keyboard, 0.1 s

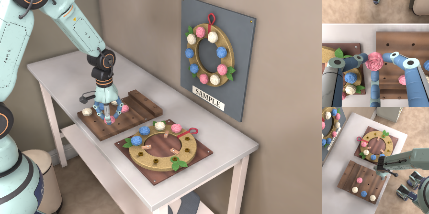R -214 714 1024, 0 100 0, -10 0 99, 34, tips 0 -25 146, 21 12 146, -23 12 146. Base. Camera 790, -1 55 84, 100 2 0

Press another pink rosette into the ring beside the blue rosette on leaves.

> d16 s17 x15 thumb 0 1 0 index -1 -1 -1 middle 1 0 -1
